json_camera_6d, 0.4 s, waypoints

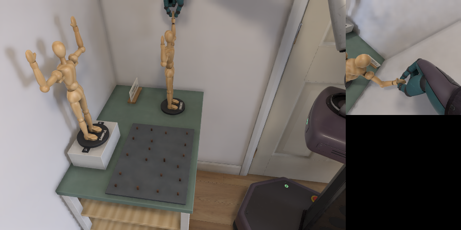R 1 -418 963, 1 55 84, -98 -14 10, 0, tips 15 36 124, 17 57 125, 7 44 66, -10 41 59, -21 40 54. Camera 745, -1 -74 -67
{"arm": {"position": [0.001, -0.418, 0.963], "rotation": [-0.173, 0.827, -0.535, -0.985, -0.138, 0.104], "gripper": 0.000, "thumb": [0.015, 0.036, 0.124], "index": [0.017, 0.057, 0.125], "middle": [0.007, 0.044, 0.066], "ring": [-0.010, 0.041, 0.059], "little": [-0.021, 0.040, 0.054]}}

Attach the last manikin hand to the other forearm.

{"arm": {"position": [0.001, -0.412, 0.967], "rotation": [-0.173, 0.827, -0.535, -0.985, -0.138, 0.104], "gripper": 0.000, "thumb": [0.017, 0.042, 0.123], "index": [0.017, 0.051, 0.123], "middle": [0.007, 0.044, 0.067], "ring": [-0.010, 0.042, 0.059], "little": [-0.021, 0.040, 0.054]}}
